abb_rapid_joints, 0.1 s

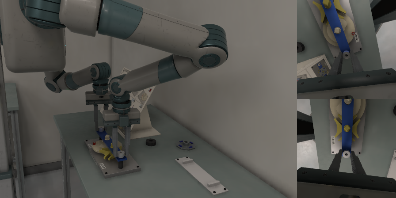R joints 79 17 -134 132 47 -65 -135, 312 -97 80, 0 0 -100, 99 -11 0, 31. L joints 12 33 -53 135 31 -112 146, 308 159 79, 0 0 -100, -98 19 0, 28. Torso joints 935. Base. Camera -20 -1011 592, 41 86 -30, 91 -42 4
T_ROB_R: MoveAbsJ [79.4,17.0,-134.3,131.8,47.2,-65.0,-134.8], vmax, fine, tool0;
T_ROB_R: g_MoveTo 30.8;
T_ROB_L: MoveAbsJ [11.5,32.7,-52.7,135.4,30.8,-112.0,146.5], vmax, fine, tool0;
T_ROB_L: g_MoveTo 27.8;
Set_torso [935.4];
Set_base [0.0,0.0,0.0];

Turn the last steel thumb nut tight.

T_ROB_R: MoveAbsJ [79.5,17.0,-134.3,131.8,47.4,-65.0,-134.8], vmax, fine, tool0;
T_ROB_R: g_MoveTo 0.0;
T_ROB_L: MoveAbsJ [11.5,32.8,-52.7,135.2,30.8,-111.8,146.4], vmax, fine, tool0;
T_ROB_L: g_MoveTo 0.0;
Set_base [-0.1,0.0,0.0];
